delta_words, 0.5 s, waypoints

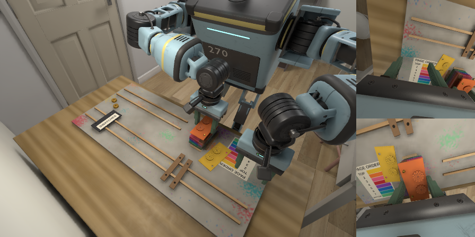R 87 479 430, -1 100 2, -79 -2 61, 54. L 192 457 241, -1 100 -1, -79 0 62, 65. Base. Camera 561, -1 72 70, 100 2 0

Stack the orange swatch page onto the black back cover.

R down 7 close 5 B500500500
